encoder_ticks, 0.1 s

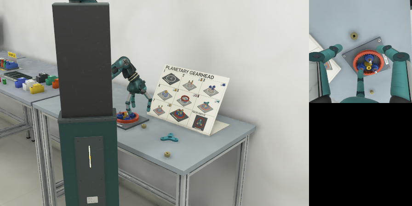R joints 51 -12 124 -32 -87 -129, 197 -236 97, 0 0 -100, 30 95 0, 93, tips 0 -59 153, 46 27 153, -45 26 153. Torso joints 822. Base. Camera -1507 -63 745, 93 -14 -34, -15 -99 1
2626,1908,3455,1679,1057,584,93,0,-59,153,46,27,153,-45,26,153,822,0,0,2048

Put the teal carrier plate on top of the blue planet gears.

2682,1927,3436,1657,1028,629,75,0,-51,153,36,21,150,-35,20,148,822,0,0,2048
